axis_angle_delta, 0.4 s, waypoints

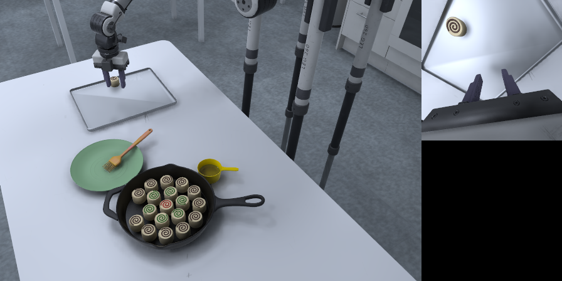R 664 -224 840, 0 1 -100, -79 62 0, 43. Base. Camera 921 905 1590, -37 -63 -68, -87 50 0

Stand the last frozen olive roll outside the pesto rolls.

position: -2.6 -10.9 -1.3; rotation: 0.00 0.00 -1.00 24.5
